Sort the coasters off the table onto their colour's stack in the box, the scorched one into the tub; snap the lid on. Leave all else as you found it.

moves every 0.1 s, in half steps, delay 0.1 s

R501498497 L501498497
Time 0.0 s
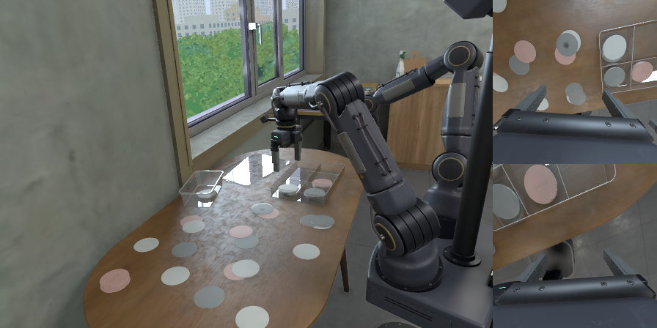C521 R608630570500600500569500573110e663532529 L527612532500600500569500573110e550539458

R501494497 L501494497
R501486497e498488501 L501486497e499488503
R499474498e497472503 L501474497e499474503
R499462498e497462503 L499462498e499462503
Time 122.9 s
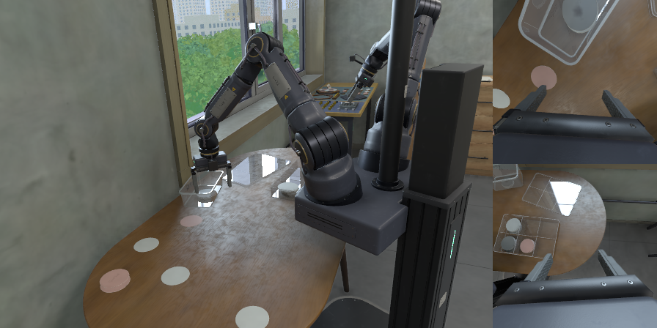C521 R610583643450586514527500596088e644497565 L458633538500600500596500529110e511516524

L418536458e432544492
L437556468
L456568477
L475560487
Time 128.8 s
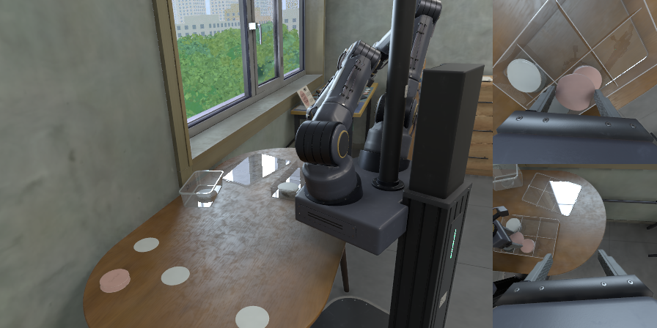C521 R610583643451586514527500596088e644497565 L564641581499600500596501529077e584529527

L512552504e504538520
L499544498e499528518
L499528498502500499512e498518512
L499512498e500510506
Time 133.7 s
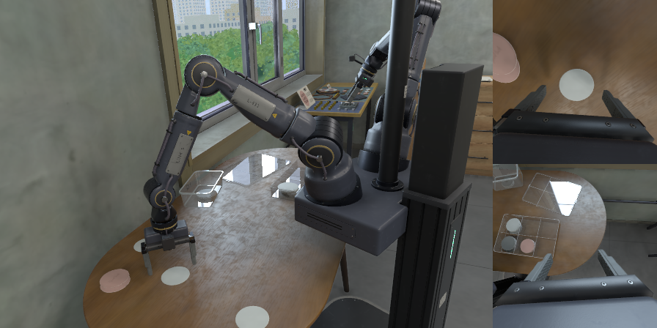C521 R609583643451586514527500596088e644497565 L437652454500600500596499529110e471525471

hold
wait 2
L503498501
hold
hold
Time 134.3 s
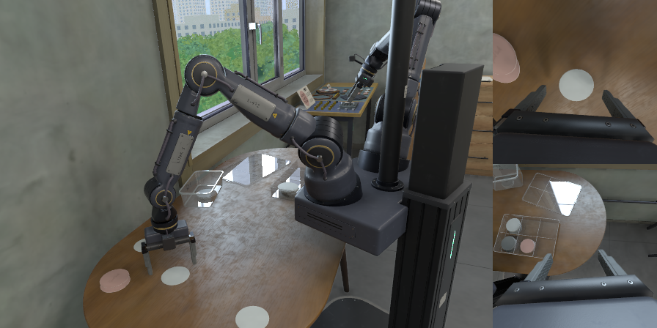C521 R609583643451586514527500596088e644497565 L437652454500600500596500529110e471525471

hold
L504514500
L507528501
L506530500
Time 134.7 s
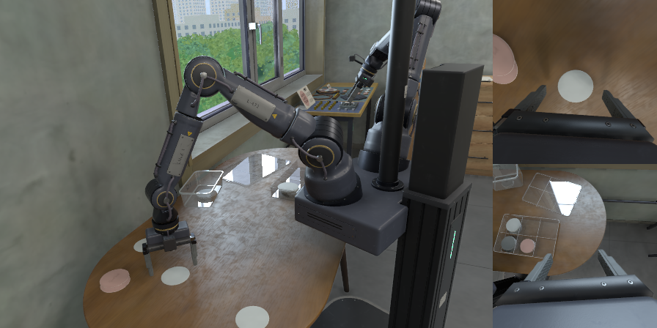C521 R609583643451586514527500596088e644497565 L437653454500600500596500529110e471525471

L504524500
L503516501
L501510497
L501506497
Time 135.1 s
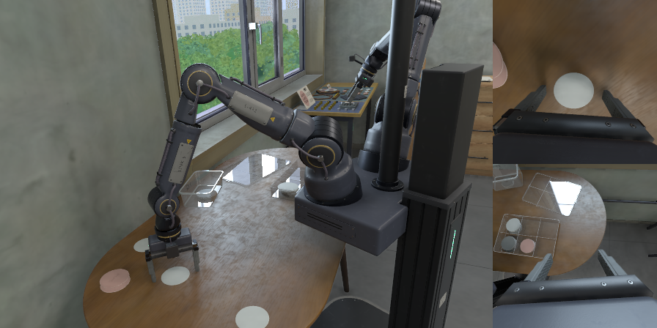C521 R609583643451586514527500596088e644497565 L438659455500600500596500529110e468529471

L502506499
L502506499500500500469
hold
hold
hold
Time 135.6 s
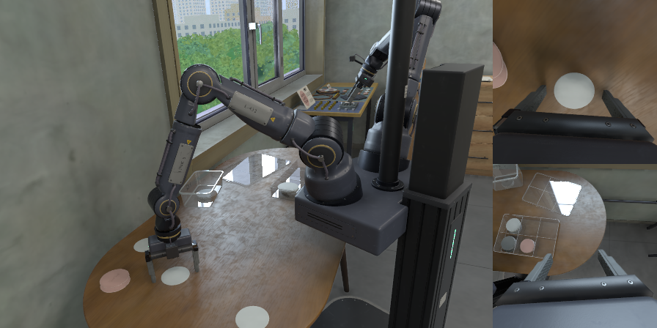C521 R609583643451586514527500596088e644497565 L438659455500600500596500529110e468530470

hold
hold
hold
hold
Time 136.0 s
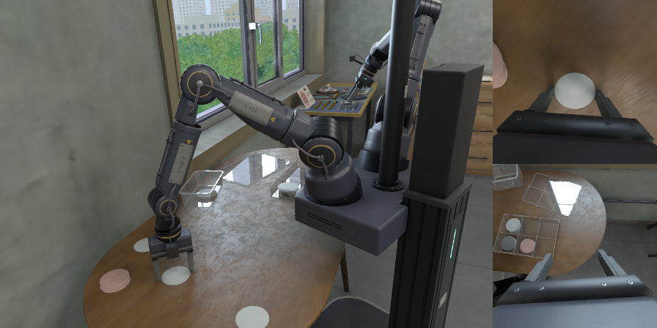C521 R609583643451586514527500596088e644497565 L438659455500600500596500529080e468530471

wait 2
L503496503
L510484509
L523470525
L538464545
L553472565
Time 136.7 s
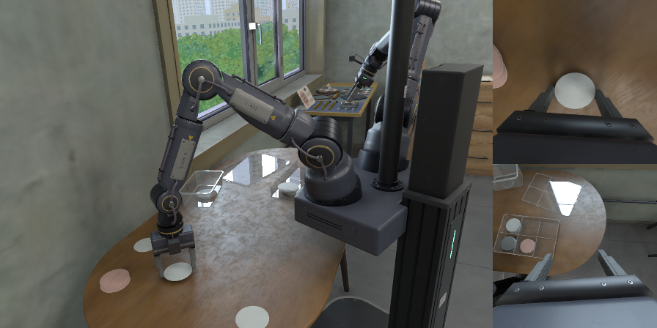C521 R609583643451586514527500596088e644497565 L440656457500600500596500529080e471526472

L563480578
L566484581e533472558
L567486583
L566486581
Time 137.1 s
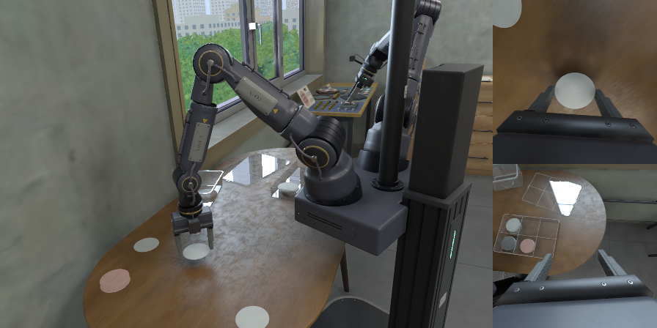C521 R609583643451586514527500596088e644497565 L453651474500600500596500529080e478518482

L569486582
L568486584
L568488584
L567488583
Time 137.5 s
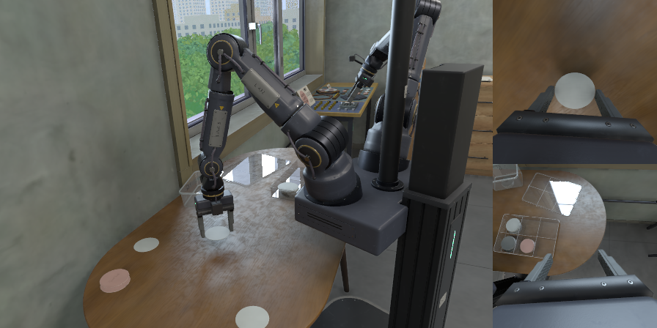C521 R609583643451586514527500596088e644497565 L468648492500600500596500529080e487513494

L565486579
L566486581
L566488581e580492568
L568486584e591496568
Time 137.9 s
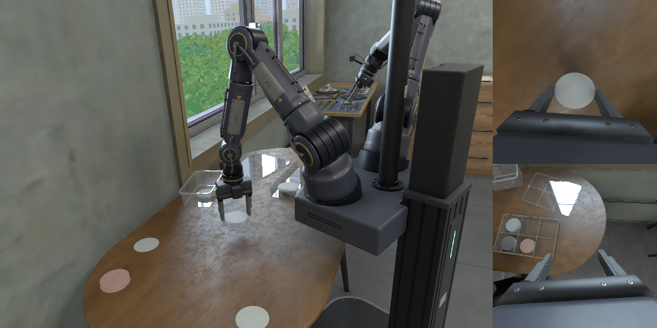C521 R609583643451586514527500596088e644497565 L482645510499600500596501529080e500510508

L566486581e592496555
L566486581
L566486581
L566488581
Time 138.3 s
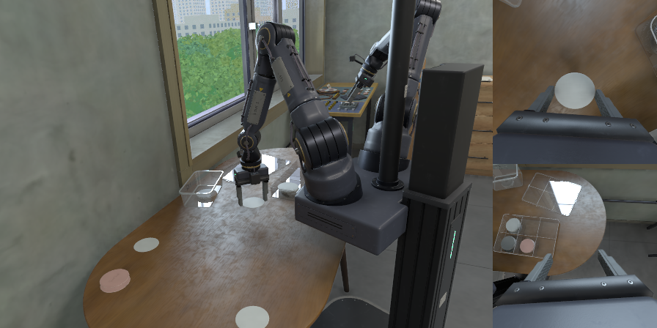C521 R610583643451586514527500596088e644497565 L497642528499600500596501529080e522509521

L566490581
L564490582
L567492583e590522519
L566494581e583528517
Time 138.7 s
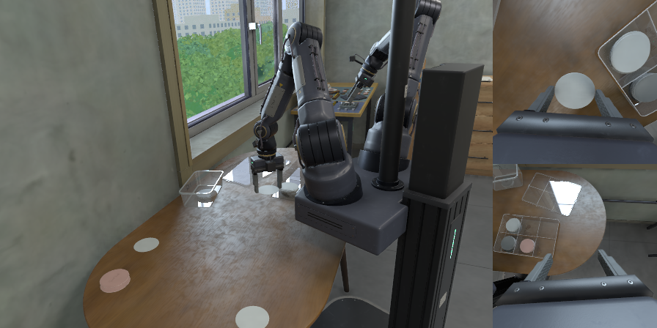C521 R610583643451586514527500596088e644497565 L512640547499600500596501529080e543512527

L566498581e572532516
L563508578e560538518
L556520568
L538534545
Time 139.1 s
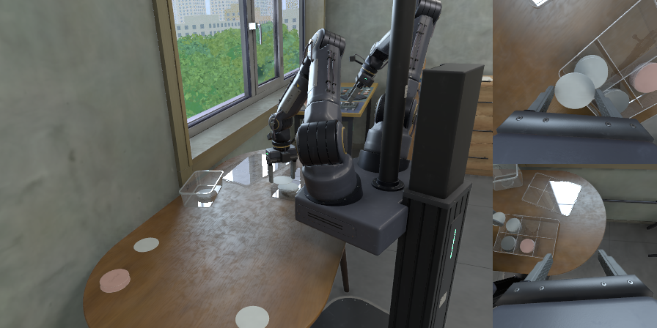C521 R610583643451586514527500596088e644497565 L526640565499600500596501529080e560519531

L517544521
L504540505
L500528500500500500508
L499512498
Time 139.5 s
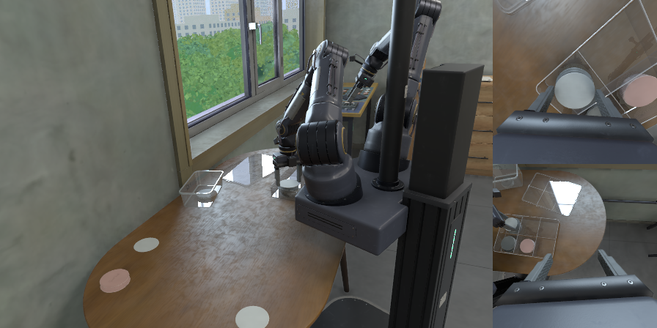C521 R610583643451586514527500596088e644497565 L532649571499600500596501529080e562527536

hold
hold
hold
hold
